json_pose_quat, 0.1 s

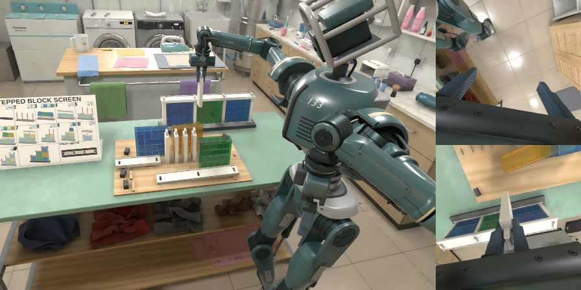R 300 -612 346, 0 -13 -99, 100 3 0, 15. L 238 302 373, 0 -1 -100, 57 82 -1, 110. Base. Camera 588 738 855, -24 -81 -53, -97 24 7
{"right": {"position": [0.300, -0.612, 0.346], "rotation": [0.048, 0.695, 0.716, -0.047], "gripper": 0.015}, "left": {"position": [0.238, 0.302, 0.373], "rotation": [0.001, 0.297, 0.955, -0.003], "gripper": 0.110}, "base": [0.000, 0.000, 0.000]}

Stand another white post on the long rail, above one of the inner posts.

{"right": {"position": [0.297, -0.666, 0.350], "rotation": [0.051, 0.694, 0.716, -0.050], "gripper": 0.000}}
